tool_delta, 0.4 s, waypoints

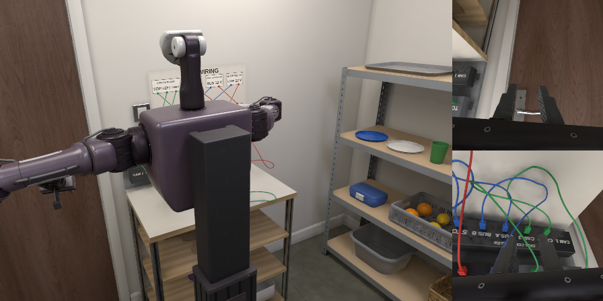R -223 582 1409, -40 84 37, -67 0 -74, 31. L -633 582 1098, -21 65 73, -96 1 -29, 31. Base. Camera 792, -1 36 93, 100 2 0

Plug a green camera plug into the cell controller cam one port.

R573445497471497458500 L500500500500500500500 B500500500
